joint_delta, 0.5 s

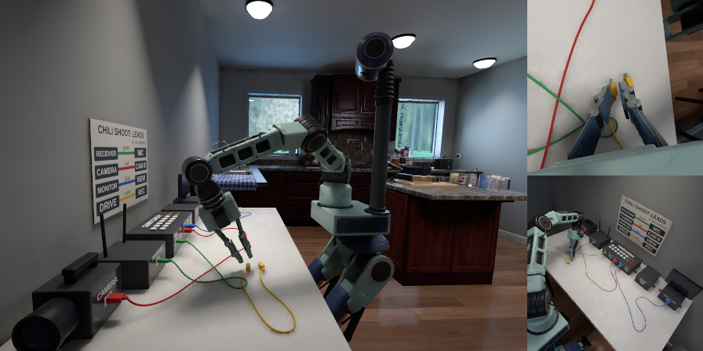R joints -56 65 -43 61 35 97 101, 434 311 55, -43 -23 -87, -89 -3 45, 18. Torso joints 317. Base. Camera 474 1039 352, -13 -99 -10, -99 13 2

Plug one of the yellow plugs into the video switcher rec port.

R513521508494522485528500
